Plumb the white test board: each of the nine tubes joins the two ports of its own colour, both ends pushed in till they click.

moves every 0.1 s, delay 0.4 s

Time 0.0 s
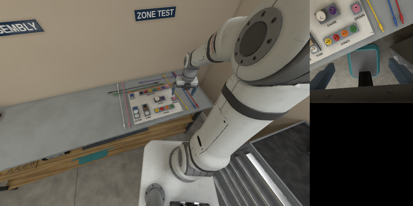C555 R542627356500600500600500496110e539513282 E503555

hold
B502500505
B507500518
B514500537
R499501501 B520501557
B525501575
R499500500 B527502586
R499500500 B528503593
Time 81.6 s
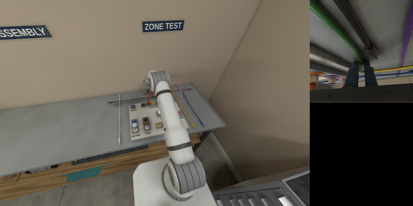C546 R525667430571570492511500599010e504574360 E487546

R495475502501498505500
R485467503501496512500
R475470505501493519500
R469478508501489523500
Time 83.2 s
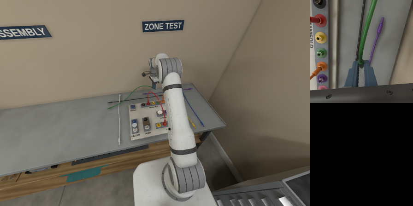C546 R495644436496600499454499589010e513554350 E487546

R511495473484478512500
R518498467484479511500
R522503463483479510500
R523512463484481508500
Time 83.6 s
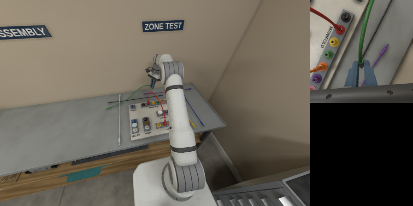C546 R492639431476594477428499570010e517560355 E487546

R522520467486485505500
R515523477491490503500
R509521488496495501500
R503513496499498500500
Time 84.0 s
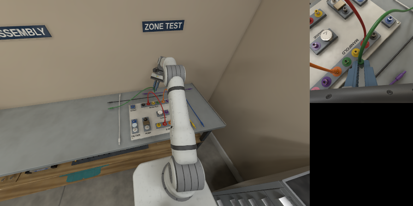C546 R499638418473581448410498544010e521566359 E487546

hold
R500500500
hold
hold
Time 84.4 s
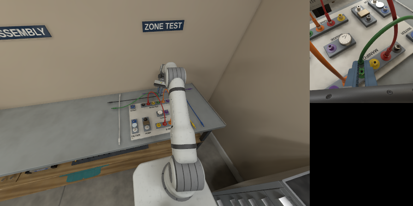C546 R505646408478571434405498530010e523570361 E487546

hold
hold
hold
hold
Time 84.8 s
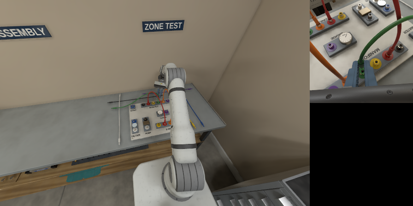C546 R506648407478571433404498529010e523570361 E487546

hold
hold
hold
hold
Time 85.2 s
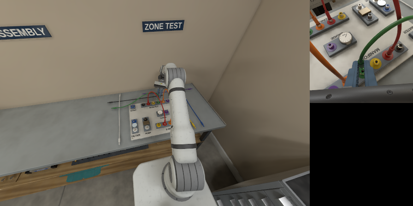C546 R506648407478571433404498529010e523570361 E487546

hold
hold
hold
hold
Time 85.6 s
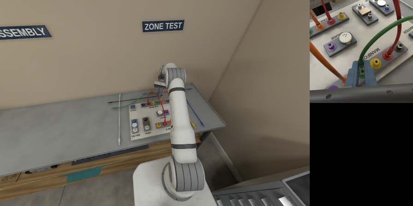C546 R506648407478571433404498529010e523570361 E487546

hold
R501503502
R501507504
R500509503
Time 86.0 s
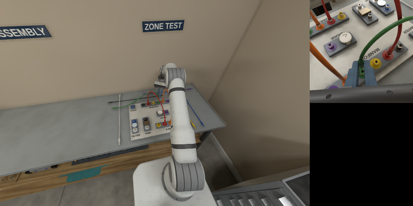C546 R506648407478571433404498529010e523570361 E487546

R500508501
R500507500
R500507500
R500510500
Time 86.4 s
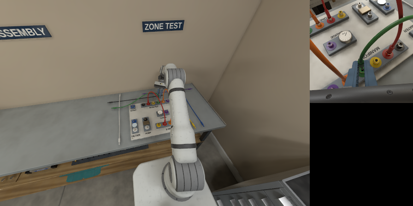C546 R506649408478571433404498529010e523572362 E487546

R500513499
R500516499
R500516498501500499500
R499517497
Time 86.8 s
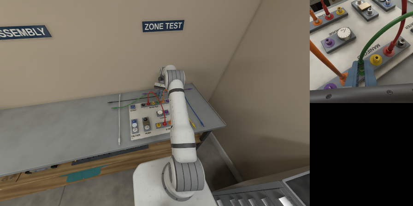C546 R506653409478571433404498529010e523574363 E487546

R499518497
hold
hold
R500510498
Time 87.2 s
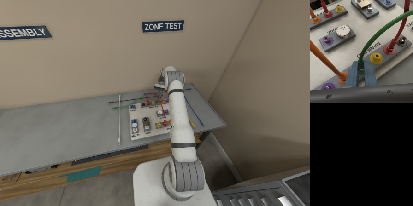C546 R506655409478571433404498529010e523576364 E487546

R500507498
R500506498
hold
hold
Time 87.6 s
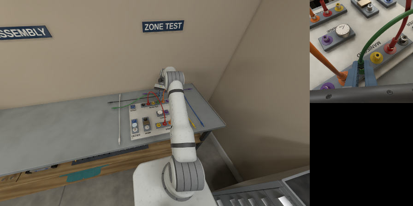C546 R506656409478571433404498529010e523576364 E487546

R500503499500500500500
R500500500
R500499500
hold
hold
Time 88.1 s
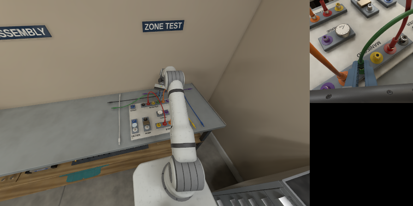C546 R506656409478571433404498529010e523575364 E487546

hold
R500499500500500500514
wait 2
R501500500
hold
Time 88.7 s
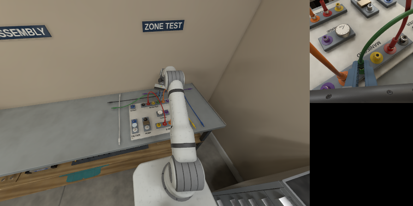C546 R506656409478571433404498529010e523575363 E487546

hold
hold
hold
R503491510504500498497
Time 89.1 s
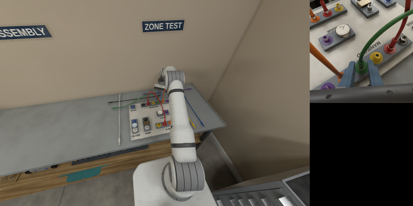C546 R506656409478571433404498529024e523575363 E487546

R505482520508501496500
R503476524509506494500
R497477522506512492500
R487484515502521489500
R478492506499527487500
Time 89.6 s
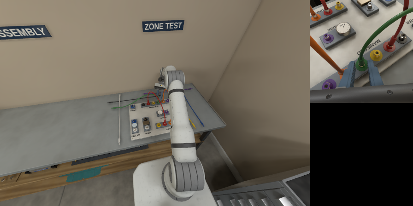C546 R507655410479573435404499529024e523575363 E487546

R473496500496530487500
R471497498495531488500
R470499498494531489500
R469499497494531489500
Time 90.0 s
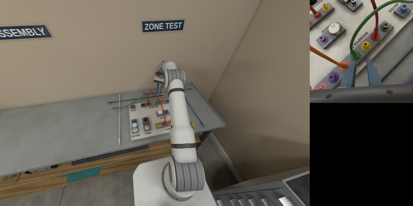C546 R504646420477581446414509551021e522572362 E487546

R467499496493531489500
R465499496492531490500
R461500495491531491500
R457500495490531491500
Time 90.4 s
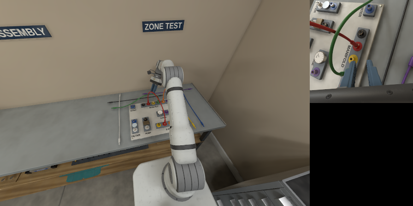C546 R491645419469582452448527581021e519567359 E487546

R453500495490531491500
R453501494489531492500
R455501492488530492500
R459501491488530493500
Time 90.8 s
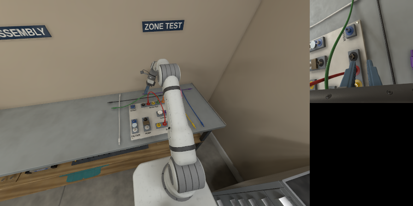C546 R475645417461582459494542590021e514563356 E487546

R464501490487530493500
R469501490487531493500
R473501490486530494500
R476500489486530494500
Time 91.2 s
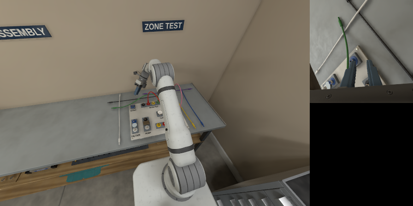C546 R456645414454581464539554575021e506561353 E487546

R478501489485530494500
R480501489485529495500
R481502490485529495500
R482502490484529495500
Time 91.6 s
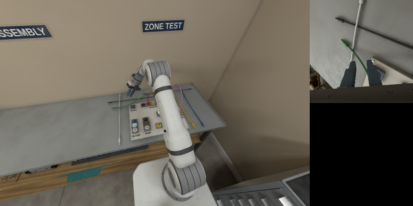C546 R443646410448580471570560538021e501557349 E487546

R482501490484529496500
R484502490484529496500
R485503490483529496500
R484503491483528497500
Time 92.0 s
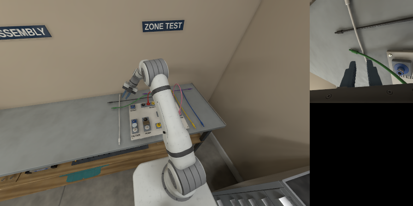C546 R434647405443579477582556490021e498553345 E487546

R485503491483528497500
R485504491483529497500
R485505491482529497500
R486506491482528498500
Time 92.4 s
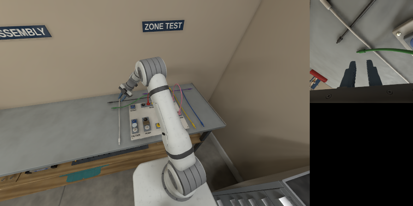C546 R427648401439578484571543444021e496550341 E487546

R487508492484526498500
R489509493485523498500
R490512494488518499500
R492513496492513500500
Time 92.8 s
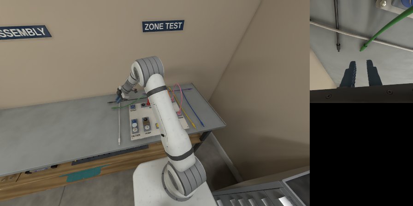C546 R421650397437577490541521411021e493548338 E487546

R496509497496507500500
hold
R500500500
hold
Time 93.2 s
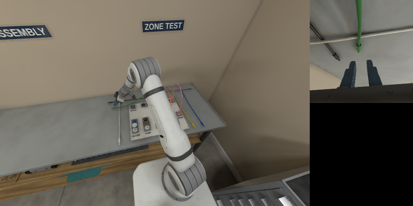C546 R416655394437577494511502401021e490549336 E487546

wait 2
R497508502500501498500
R494516505500503497500
R493521505500503497500
R495520503501502498500
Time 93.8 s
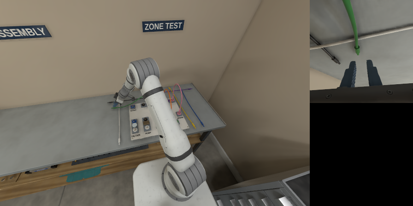C546 R415656394436577495507500400021e489549336 E487546

R497516501
R498511500
R500506500
R500502500
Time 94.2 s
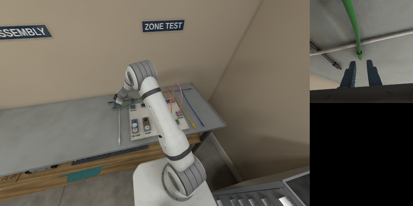C546 R413662395439579497504499400021e486553338 E487546

hold
hold
R500499500500500500479
hold
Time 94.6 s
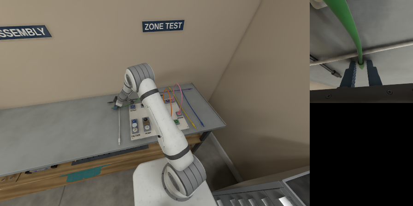C546 R412667395440580498504500400021e484556340 E487546

hold
hold
hold
hold
hold
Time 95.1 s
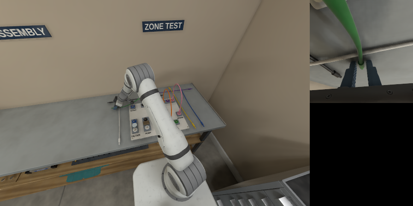C546 R412667396440580498504500400015e484556340 E487546

hold
R503487499500498499500
R507472498500495497500
R515461497500488494500
R522458496501482491500
R528457496502478489500
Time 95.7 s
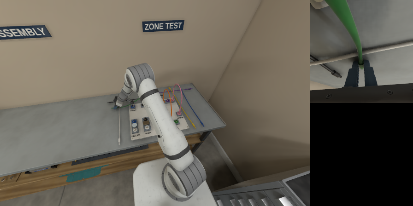C546 R412667396440580498504500400010e484556340 E487546

R532458494504475488500
R534461494505473488500
R535464494505473488500
R535466493506473489500
